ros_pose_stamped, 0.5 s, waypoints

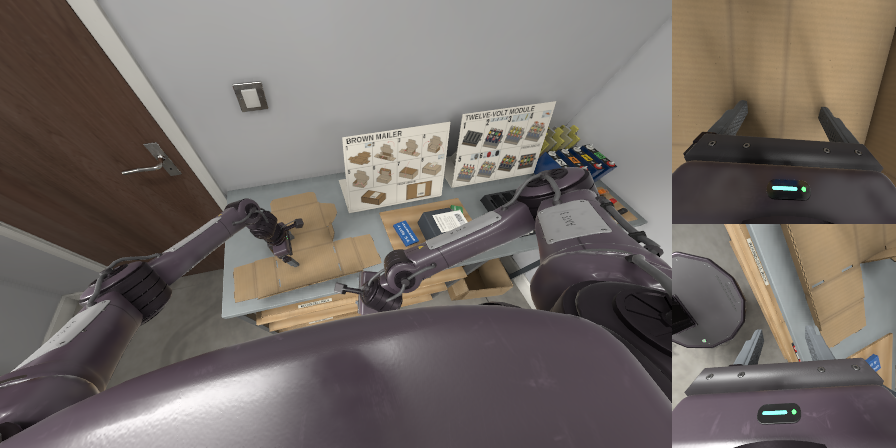R 292 -128 79, 34 7 -94, 91 -28 31, 60. L 503 66 17, 1 -26 -97, -100 -4 0, 104. Base. Head -12 58. Camera 120 -15 778, 52 -11 -85, -21 -98 0
right_pose: {position: {x: 0.2919, y: -0.1282, z: 0.0786}, orientation: {x: 0.783, y: 0.597, z: 0.159, w: 0.076}}
right_gripper: {position: 0.0601}
left_pose: {position: {x: 0.5035, y: 0.0659, z: 0.0168}, orientation: {x: 0.715, y: -0.686, z: 0.095, w: 0.091}}
left_gripper: {position: 0.1039}
base: {forward: 0.0000, left: 0.0000, turn_left: 0.000}
head: {pan: -0.211, tilt: 1.012}

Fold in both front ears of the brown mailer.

right_pose: {position: {x: 0.2900, y: -0.1541, z: 0.0510}, orientation: {x: 0.685, y: 0.708, z: 0.125, w: 0.122}}
left_pose: {position: {x: 0.5004, y: 0.0660, z: 0.0070}, orientation: {x: 0.713, y: -0.689, z: 0.095, w: 0.090}}
left_gripper: {position: 0.1051}
base: {forward: 0.0000, left: -0.0001, turn_left: 0.000}
